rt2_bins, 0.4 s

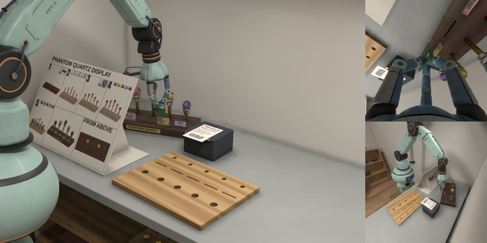R 550 11 124, 9 -10 -99, 96 28 6, 0, tips 0 -9 146, 5 4 145, -4 3 145. Base. Camera -584 -999 683, 72 58 -38, 63 -78 1

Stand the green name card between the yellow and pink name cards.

0 141 181 106 124 126 138 182 128 128 128 128 128 128 128 128 128 128 128 128
